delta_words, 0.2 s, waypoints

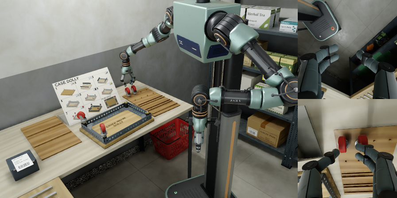R -207 781 1791, 0 100 0, 81 0 59, 34, tips 0 -26 146, 12 25 146, -12 25 146. L 173 678 864, 0 100 0, -20 0 -98, 39, tips 0 29 145, 12 -27 146, -12 -27 146. Base. Camera 895, -3 46 89, 100 6 0

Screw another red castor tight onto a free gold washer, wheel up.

R left 8 down 18 near 6 tipaway 0 close 1t500500499i500499500m500499500 L right 0 tipaway 0 open 1t500500500i500500500m500500500 B500500500
